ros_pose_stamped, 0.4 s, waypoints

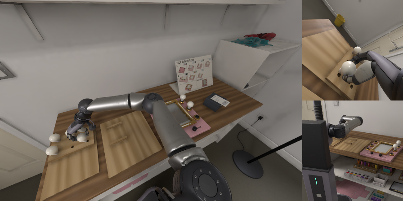R 549 59 105, 0 0 -100, 26 97 0, 39, tips 12 14 104, 20 66 105, 5 66 105, -9 36 47. Base. Head -40 43. Camera 115 -55 605, 56 -47 -68, -64 -76 0
pose: {position: {x: 0.5485, y: 0.0590, z: 0.1047}, orientation: {x: 0.129, y: 0.992, z: 0.001, w: 0.000}}
gripper: {position: 0.0389}
thumb: {thumb_x: 0.0124, thumb_y: 0.0144, thumb_z: 0.1041}
index: {index_x: 0.0197, index_y: 0.0659, index_z: 0.1050}
middle: {middle_x: 0.0049, middle_y: 0.0657, middle_z: 0.1047}
ring: {ring_x: -0.0086, ring_y: 0.0357, ring_z: 0.0471}
base: {forward: 0.0000, left: 0.0000, turn_left: 0.000}
head: {pan: -0.700, tilt: 0.749}

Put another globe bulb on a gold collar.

pose: {position: {x: 0.4948, y: -0.0512, z: 0.1074}, orientation: {x: 0.151, y: 0.988, z: -0.001, w: -0.001}}
gripper: {position: 0.0240}
thumb: {thumb_x: 0.0125, thumb_y: 0.0303, thumb_z: 0.1010}
index: {index_x: 0.0189, index_y: 0.0584, index_z: 0.1041}
middle: {middle_x: 0.0049, middle_y: 0.0575, middle_z: 0.1027}
ring: {ring_x: -0.0086, ring_y: 0.0365, ring_z: 0.0471}
